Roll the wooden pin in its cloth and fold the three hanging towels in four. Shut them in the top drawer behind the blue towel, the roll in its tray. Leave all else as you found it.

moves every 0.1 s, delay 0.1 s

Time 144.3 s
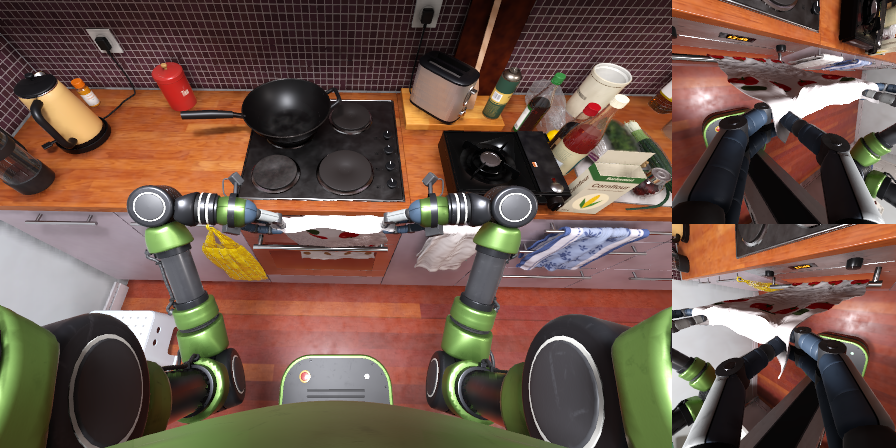C560 R530643335440577521580558514000t500495645i512502647m488502647e557658255 L469643336561577520579442483000t500504645i512495647m488497646e443658258 E500560

R501473499e500473500 L499473499e500473501
R501474499e500473500 L499474500e500473501
R501474499e500473500 L498474500e500473501
R500474499e500473500 L498474500e500473501
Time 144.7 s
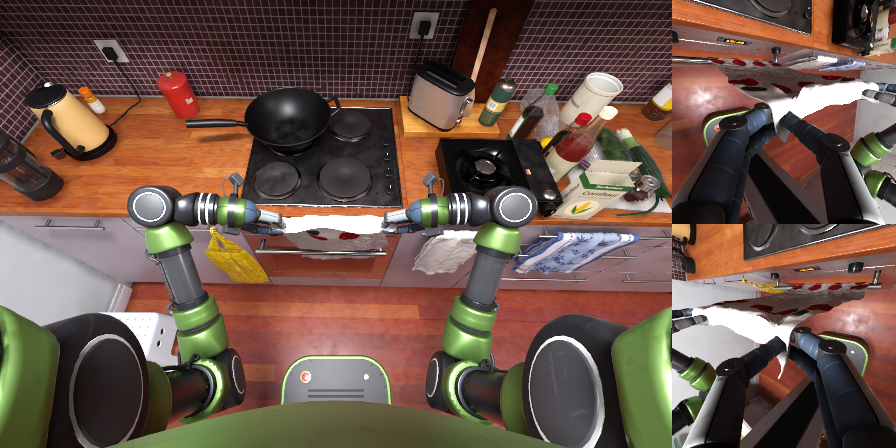C560 R530643335440577522580558514000t500495645i512502647m488502647e557657255 L469643336561577520579442483000t500504645i512495647m488497646e443657258 E500560

R500473499e500473500 L498473499e500473501
R500472499e500473501 L499472499e500473501
R501473499e500473500 L499473499e500473501
R501474499e500473500 L499474499e500473500
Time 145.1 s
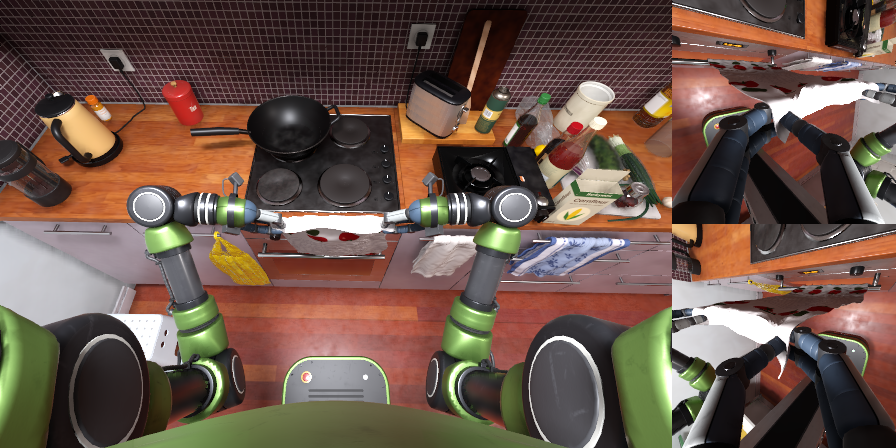C560 R530643335440577521580559514000t500495645i512502647m488502647e557657255 L469643336561577520579442483000t500504645i512495647m488497646e443657258 E500560

R501474499e500473500 L499474499e500473501
R501474499e500473500 L499474499e500473501
R501474499e500473500 L499474499e500473501
R501475499e500473499 L499474499e500473500
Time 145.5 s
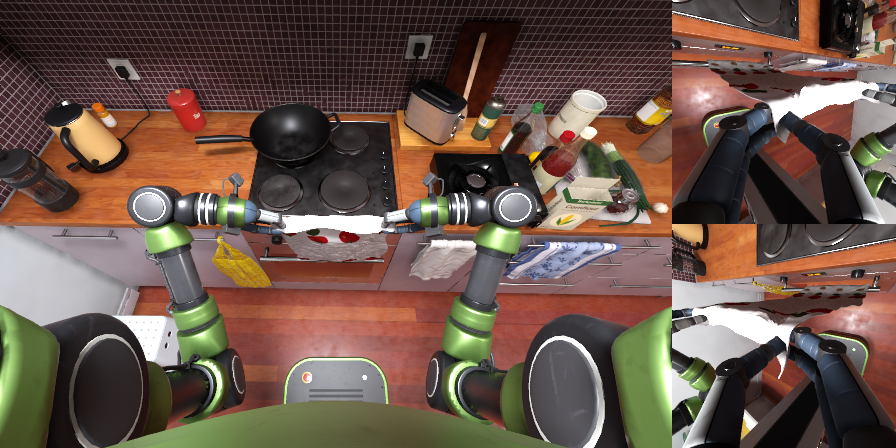C560 R530644335440577521580559514000t500495645i512502647m488502647e557657255 L469644336561577520579442483000t500504645i512495647m488497646e443657258 E500560

R500477498e499473498 L499477499e500473499
R500480498e499475496 L499481499e501475498
R500485498e499481497 L499486499e500481498
R501490499e500488499 L499491499e500488499
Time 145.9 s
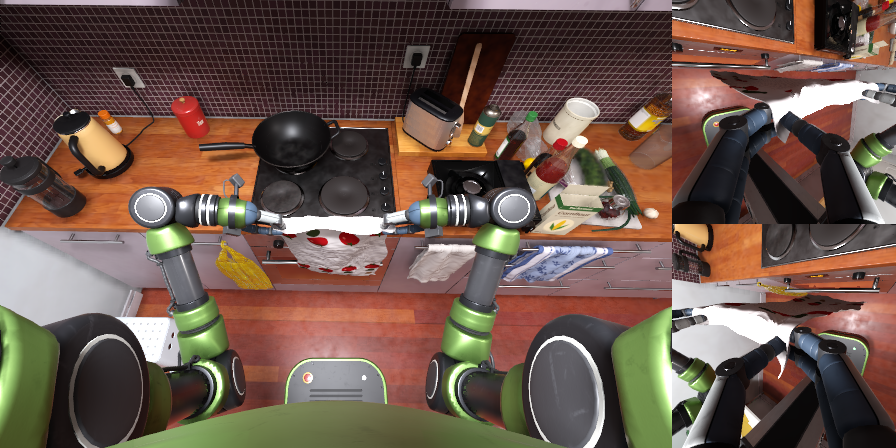C560 R530645335440577521580559514000t500495645i512502647m488502647e557658255 L469645336561577520580442483000t500504645i512495647m488497646e443658257 E500560

L499495499
hold
hold
hold
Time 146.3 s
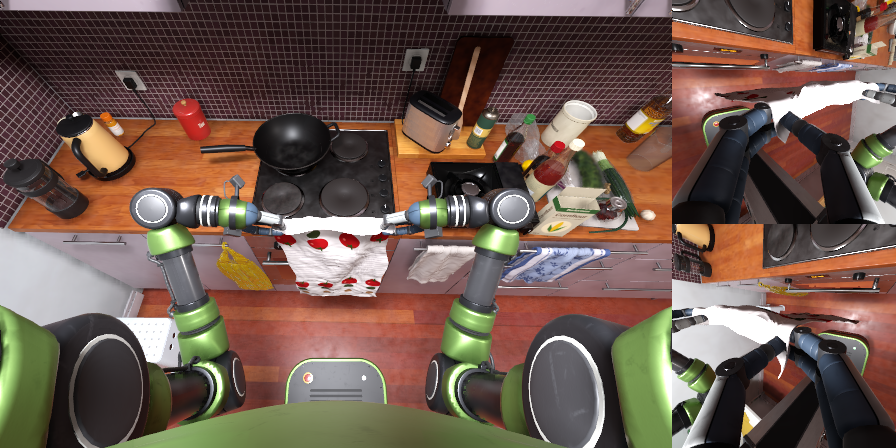C560 R530645335440577521580559514000t500495645i512502647m488502647e557657254 L469645336561577520580442483000t500504645i512495647m488497646e443657257 E500560

hold
hold
hold
hold
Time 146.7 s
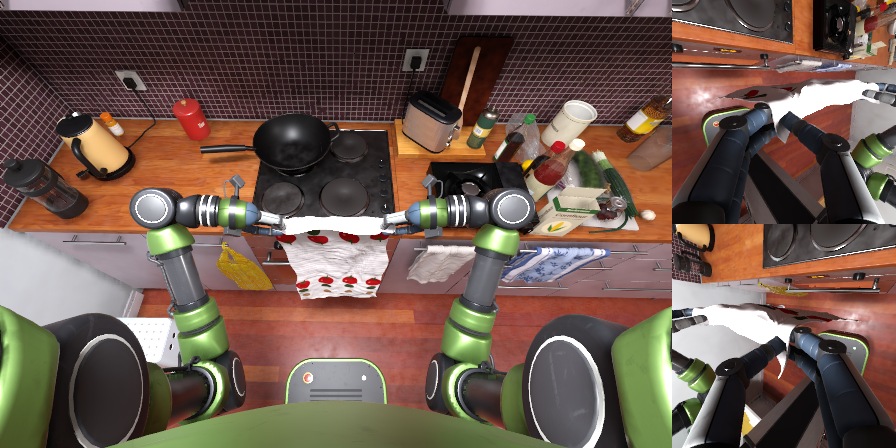C560 R530645335440577521580559514000t500495645i512502647m488502647e557657254 L469645336561577520580442483000t500504645i512495647m488497646e443657257 E500560

hold
hold
hold
hold
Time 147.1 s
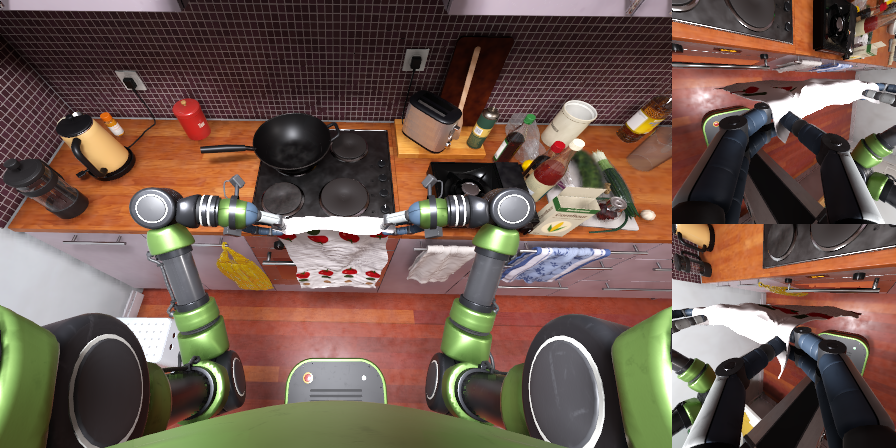C560 R530645335440577521580559514000t500495645i512502647m488502647e557657254 L469645336561577520580442483000t500504645i512495647m488497646e443657257 E500560

hold
hold
hold
hold
